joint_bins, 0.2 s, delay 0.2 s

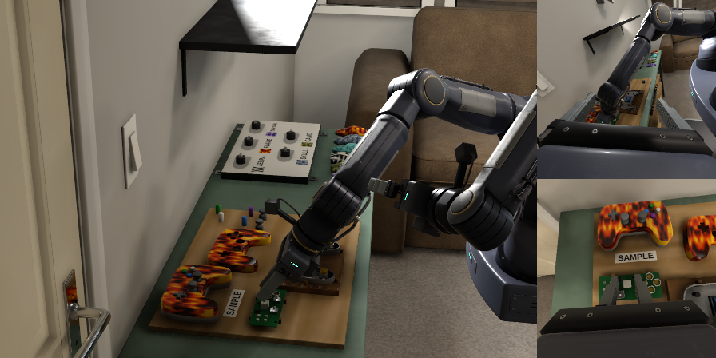R joints -43 85 14 48 112 -55 81, 565 257 884, 56 0 -83, 0 -100 0, 29. L joints 74 7 16 107 47 97 21, 323 346 1132, 44 -86 -26, -86 -31 -40, 110. Torso joints 538. Base. Camera 358 1631 1700, 13 -91 -39, -99 -15 1

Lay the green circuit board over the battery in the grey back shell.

128 131 127 126 128 128 130 66 128 128 128 128 128 128 128 255 128 128 128 128
